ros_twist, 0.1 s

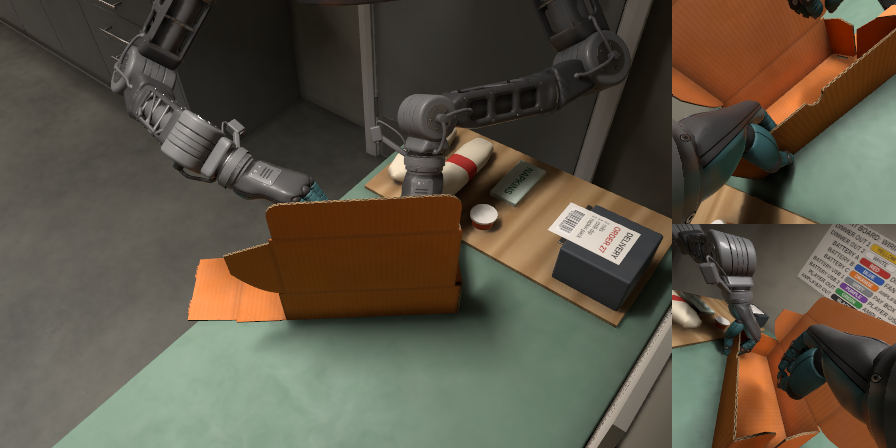R 515 -140 944, 19 37 -91, 41 81 41, 5, tips 17 45 117, 20 62 122, 4 68 123, -13 75 122. L 480 16 837, -5 0 -100, -98 18 5, 0, tips 16 -37 124, 21 -49 125, 5 -48 123, -13 -47 122. Base. Camera 1120 -81 1608, -67 -3 -74, 5 100 -8

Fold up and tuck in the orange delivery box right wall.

right_twist: {linear: {x: -0.004, y: -0.087, z: 0.010}, angular: {x: 0.09, y: 0.00, z: -0.08}}
right_gripper: {position: 0.036}
right_thumb: {thumb_x: -0.016, thumb_y: -0.158, thumb_z: 0.048}
right_index: {index_x: 0.004, index_y: 0.087, index_z: 0.026}
right_middle: {middle_x: 0.000, middle_y: 0.052, middle_z: 0.015}
right_ring: {ring_x: 0.000, ring_y: 0.000, ring_z: 0.000}
left_twist: {linear: {x: 0.000, y: 0.000, z: 0.000}, angular: {x: 0.00, y: 0.00, z: 0.00}}
left_gripper: {position: 0.000}
left_thumb: {thumb_x: 0.000, thumb_y: 0.000, thumb_z: 0.000}
left_index: {index_x: 0.000, index_y: 0.000, index_z: 0.000}
left_middle: {middle_x: 0.000, middle_y: 0.000, middle_z: 0.000}
left_ring: {ring_x: 0.000, ring_y: 0.000, ring_z: 0.000}
cmd_vel: {linear: {x: 0.000, y: 0.000}, angular: {z: 0.00}}
